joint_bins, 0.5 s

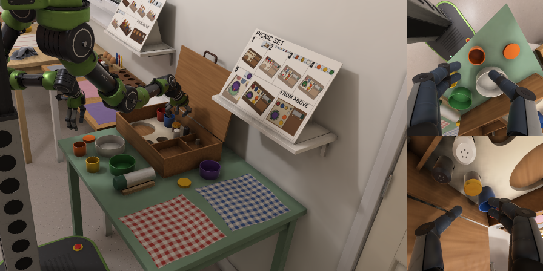R joints -33 37 49 -29 -50 -95, 688 161 123, 20 43 -88, -86 50 5, 46, tips 0 -32 145, 12 31 147, -12 31 147. L joints -48 -43 143 -40 -99 -94, 208 187 159, 0 0 -100, 70 71 -1, 50, tips 0 34 145, 12 -33 146, -12 -33 146. Torso joints 678. Base. Camera -219 -1369 1027, 50 71 -49, 84 -53 9

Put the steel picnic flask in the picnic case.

129 112 163 134 108 112 145 128 117 128 128 139 128 128 139 128 127 128 128 128 127 129 101 128 128 128 128 128 128 128 128 128 128 128 128 128
